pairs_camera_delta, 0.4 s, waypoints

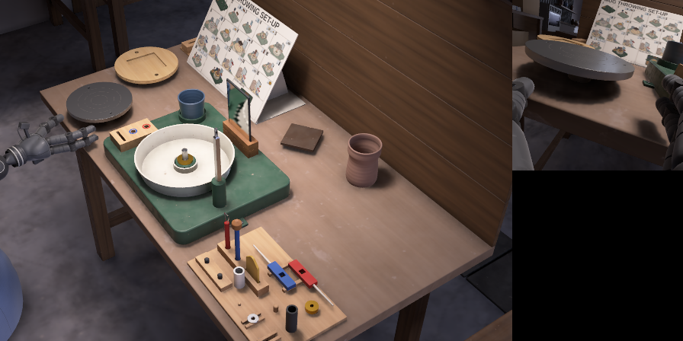R -540 -130 2166, 70 -46 54, 70 31 -64, 152, tips 0 -89 176, 15 87 178, -15 87 178. Base. Camera 2106, 0 -76 -65

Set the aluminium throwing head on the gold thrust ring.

position x=+24 y=-14 z=+18 rotation rx=-0.2 ry=-0.2 rz=+0.1 thumb thumb_x=+0 thumb_y=+0 thumb_z=+0 index index_x=+0 index_y=+0 index_z=+0 middle middle_x=+0 middle_y=+0 middle_z=+0 | base forward=-1 left=+1 turn_left=+0.0
